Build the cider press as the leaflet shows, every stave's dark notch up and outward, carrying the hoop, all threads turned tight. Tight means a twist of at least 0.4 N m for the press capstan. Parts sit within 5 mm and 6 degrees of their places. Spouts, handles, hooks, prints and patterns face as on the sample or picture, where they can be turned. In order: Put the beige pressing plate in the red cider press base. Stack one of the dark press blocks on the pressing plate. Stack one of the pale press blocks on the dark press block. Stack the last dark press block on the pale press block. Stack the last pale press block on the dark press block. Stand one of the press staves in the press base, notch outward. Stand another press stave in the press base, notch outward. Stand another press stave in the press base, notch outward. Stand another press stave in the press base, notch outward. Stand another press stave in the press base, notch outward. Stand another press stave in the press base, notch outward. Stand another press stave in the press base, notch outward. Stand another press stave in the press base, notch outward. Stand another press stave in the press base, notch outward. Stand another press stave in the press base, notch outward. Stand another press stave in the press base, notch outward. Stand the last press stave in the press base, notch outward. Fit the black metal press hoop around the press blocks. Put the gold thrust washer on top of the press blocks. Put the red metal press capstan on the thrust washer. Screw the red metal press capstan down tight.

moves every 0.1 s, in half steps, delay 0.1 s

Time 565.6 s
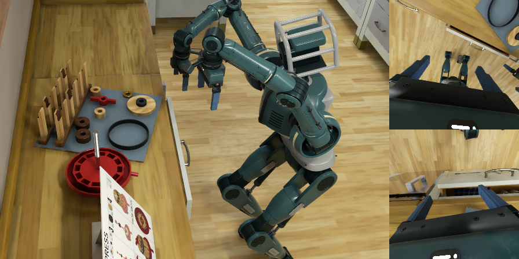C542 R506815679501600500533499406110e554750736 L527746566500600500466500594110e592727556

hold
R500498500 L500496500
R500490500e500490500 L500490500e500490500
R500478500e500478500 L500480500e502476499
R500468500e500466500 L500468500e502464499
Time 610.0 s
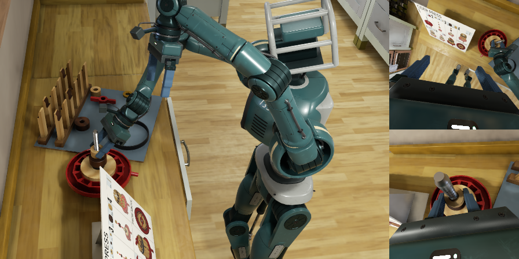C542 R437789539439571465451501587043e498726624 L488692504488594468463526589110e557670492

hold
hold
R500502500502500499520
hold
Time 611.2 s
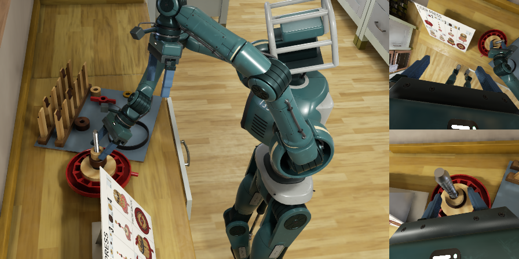C542 R439787540439571466451500587063e499724624 L489692504488594468463526589110e557670492

R519468556499508498500e517474550
R508488581501514497513e520488562
R487512598501518497500e519504561
R465530603502520499500e517514553
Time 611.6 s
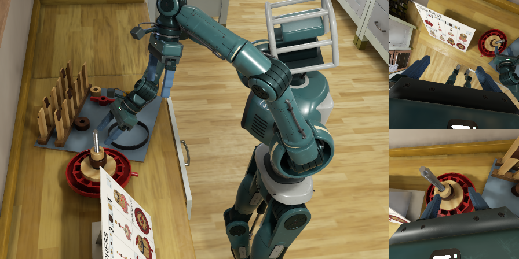C542 R442782554437572470458500591071e502720635 L489692504488594468463526589110e557670492

R450540601502520499500e512520541
R443546598502520499500
R441546597500520500500
R442546599500520500500
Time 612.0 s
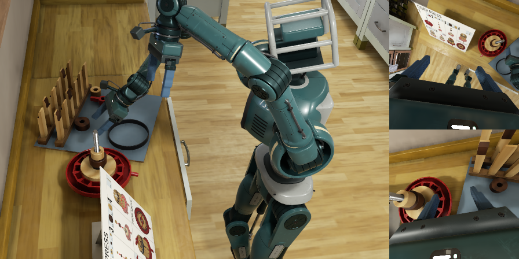C542 R431791575434572481472500596076e505724645 L489692504488594468463526589110e557670492

R443546598501522502500e505524516
R442546596501522502500e500526507
R443544593499520503500e498528504
R446544589499518503500
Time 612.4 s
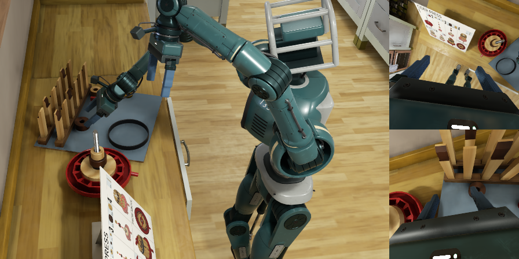C542 R420799593431572490485500599076e506730648 L489692504488594468463526589110e557670492

R457534574499516503500
R469522550499512503500
R485510525501506502500
R495504507
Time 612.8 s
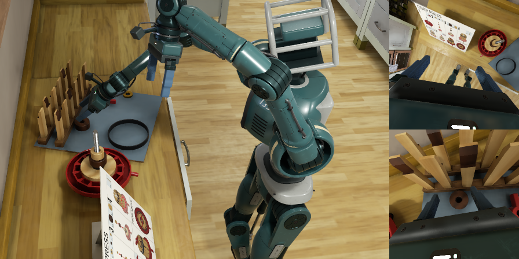C542 R410807610429571498497500600076e506736649 L489692504488594468463526589110e557670492

hold
hold
hold
R498510501
R499524503
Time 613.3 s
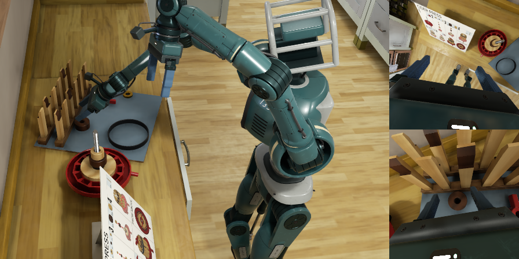C542 R410807610429571498498500600076e506736648 L489692504488594468463526589110e557670492

R499540503
R498550501
R500552500e495528487
R500546500e493520483
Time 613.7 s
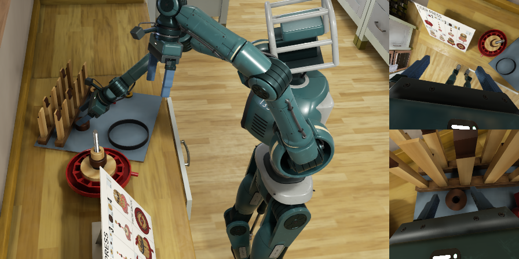C542 R410813611429571498498500600076e505741647 L489692504488594468463526589110e557670492

R500530500e496512489
R500514500e501508497
R500506500
hold
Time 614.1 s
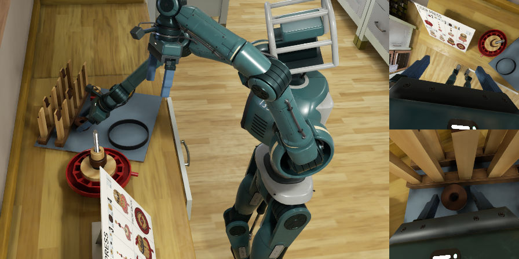C542 R410822611429571498498500600076e504744644 L489692504488594468463526589110e557670492

hold
R502500499500500500460
R502500499500500500460
R500500500500500500460
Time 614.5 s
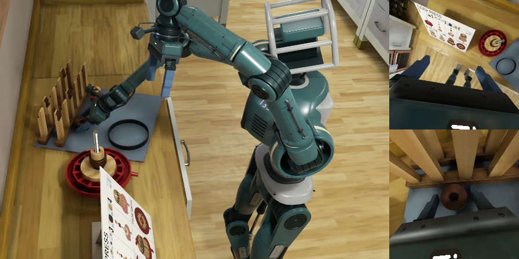C542 R410822610429571498498500600073e504745644 L489692504488594468463526589110e557670492

R498500501500500500460
R500500500500500500490
R500500500500500500490
R500500500500500500490
hold
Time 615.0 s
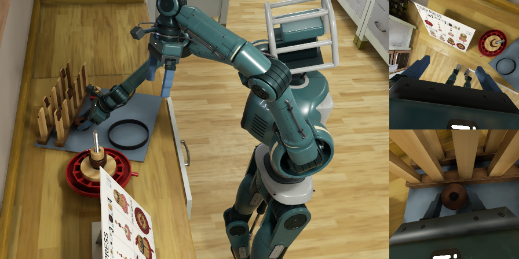C542 R410822611429571498498500600057e504745644 L489692504488594468463526589110e557670492

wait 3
R500488500
R502474499
R504454495
R512438484500498500500
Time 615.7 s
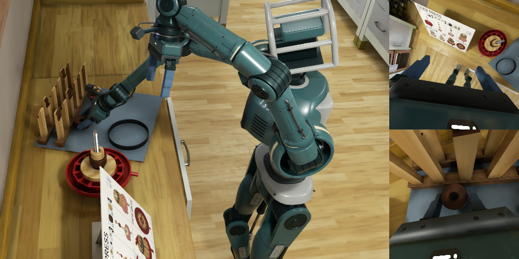C542 R410820610429571498498500600057e504743645 L488692504488594468463526589110e557670492

R525424460501490497500e506452515
R539418436501484497500e507446512
R547416422501480497500e510444510
R548422416501480497500e505454501
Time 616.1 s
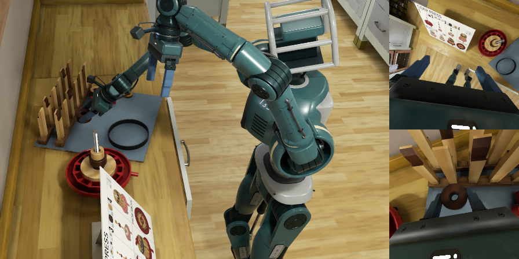C542 R415804602430571494491500600057e506734649 L489692505488594468463526589110e557670492

R550422415499480498500e505454497
R551420413499480498500
R552422414499480498500
R549420414499480498500
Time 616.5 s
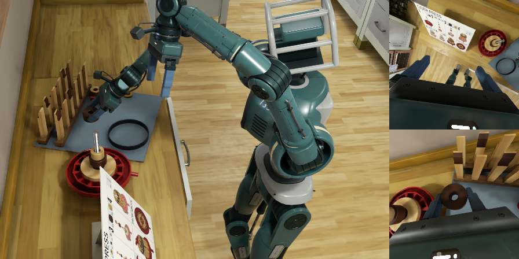C542 R426787584433572484477500597057e508724649 L489692504488594468463526589110e557670492

R549422414500480500500e501456478
R549422414498480501500e501456474
R550422415498480501500e502456471
R549426421499482503500
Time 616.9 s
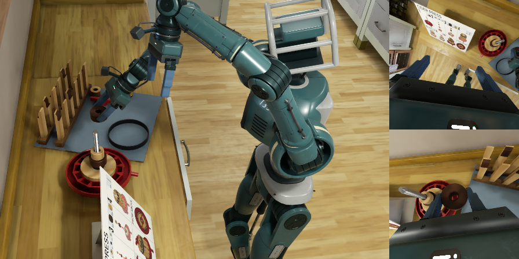C542 R437770566436572474462500593057e508715644 L489692504488594468463526589110e557670492

R539440436499484503500
R527456452498488501500
R514478476
R503492494500498500500
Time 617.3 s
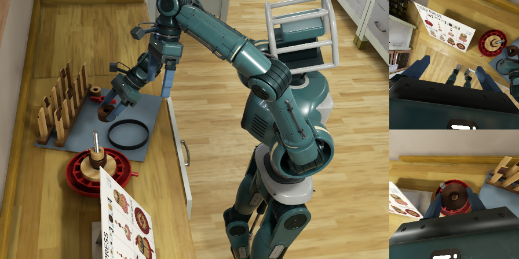C542 R445757552439571466452500588057e508708639 L489692504488594468463526589110e557670492

hold
hold
hold
R490502487
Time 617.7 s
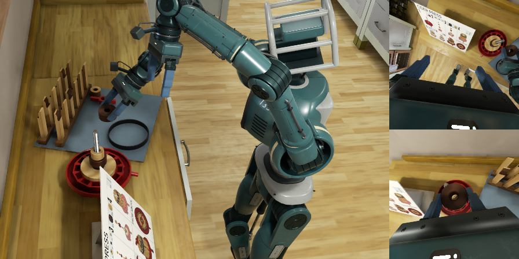C542 R446756551439571466451500587057e508708639 L489692504488594468463526589110e557670492

R480502470
R471504454
R466506450
R470510460
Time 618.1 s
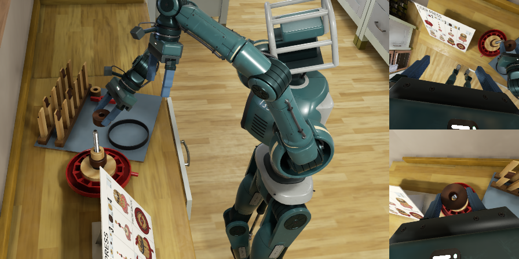C542 R441757544439571466451500587057e506708633 L489692504488594468463526589110e557670492

R480514474
R491520489
R498524497
R500528500
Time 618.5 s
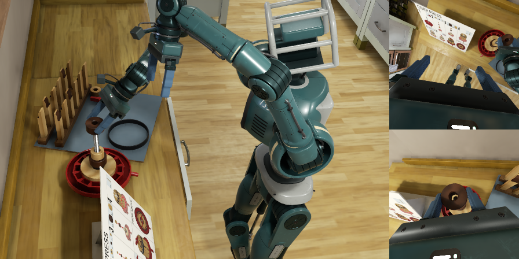C542 R437760539439571466451500587057e503711626 L489692504488594468463526589110e557670492

R500534500e496508498
R500552500e494516497
R502568499e490528494
R501574502e488536495
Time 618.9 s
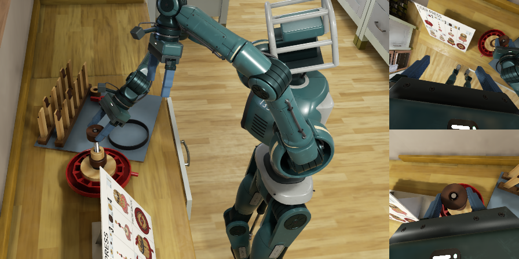C542 R437768539439571466451500587057e502714625 L489692504488594468463526589110e557670492

R501568502e490532494
R501550502
R502528499
R502512499
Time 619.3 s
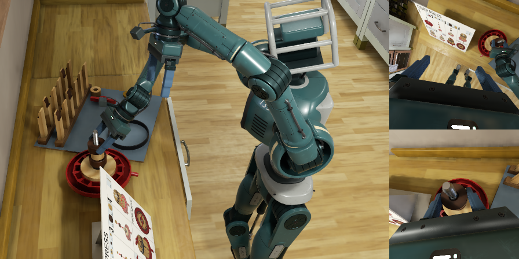C542 R437782539439571465451500587057e500720624 L488692504488594468463526589110e557670492

hold
hold
R501502502500500500518
hold
hold
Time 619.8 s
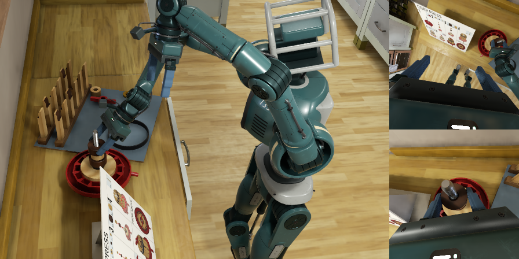C542 R438783539438571465451500587059e499721624 L489692504488594468463526589110e557670492

R500498500
hold
hold
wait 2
R504488502
